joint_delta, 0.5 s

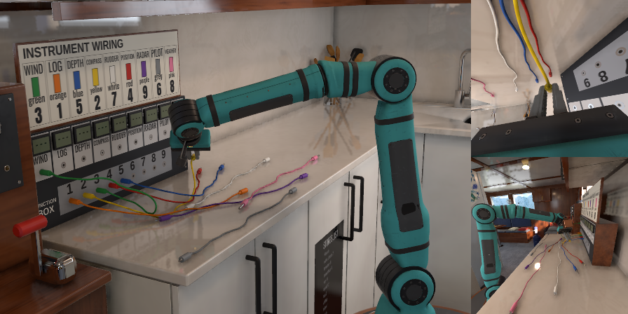R joints -32 0 102 -51 86 105, 682 164 104, 34 -69 -64, 90 44 0, 12. Camera -211 1647 541, 44 -86 -25, -89 -45 -2

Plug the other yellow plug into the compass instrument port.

R448489481483374357488
